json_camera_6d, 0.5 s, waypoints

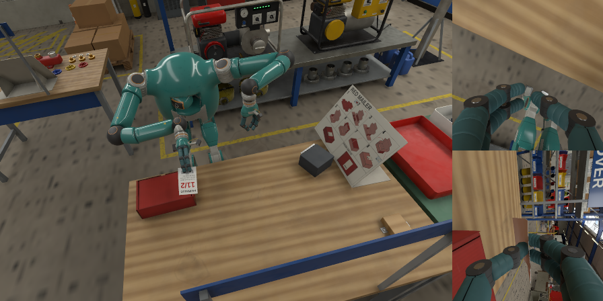R -165 81 1047, 22 86 -46, -3 -47 -88, 0, tips 0 -6 144, 12 6 147, -12 6 146. L 119 -116 1248, 9 68 73, -82 46 -33, 8, tips 0 13 145, 12 -11 147, -12 -12 147. Base. Camera 1812, -8 -67 -73
{"right": {"position": [-0.165, 0.081, 1.047], "rotation": [0.975, -0.209, 0.077, -0.030, -0.467, -0.884], "gripper": 0.000, "thumb": [0.000, -0.006, 0.144], "index": [0.012, 0.006, 0.147], "middle": [-0.012, 0.006, 0.146]}, "left": {"position": [0.119, -0.116, 1.248], "rotation": [0.559, 0.570, -0.602, -0.825, 0.458, -0.332], "gripper": 0.008, "thumb": [0.000, 0.013, 0.145], "index": [0.012, -0.011, 0.147], "middle": [-0.012, -0.012, 0.147]}, "base": [0.000, 0.000, 0.000]}

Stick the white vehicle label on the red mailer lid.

{"right": {"position": [-0.164, 0.080, 1.047], "rotation": [0.975, -0.207, 0.077, -0.029, -0.468, -0.883], "gripper": 0.000, "thumb": [0.000, 0.007, 0.138], "index": [0.012, -0.007, 0.141], "middle": [-0.012, -0.006, 0.141]}, "left": {"position": [0.120, -0.117, 1.249], "rotation": [0.559, 0.569, -0.603, -0.825, 0.457, -0.333], "gripper": 0.008, "thumb": [0.000, 0.013, 0.146], "index": [0.012, -0.012, 0.147], "middle": [-0.012, -0.012, 0.147]}, "base": [-0.011, -0.055, -0.127]}
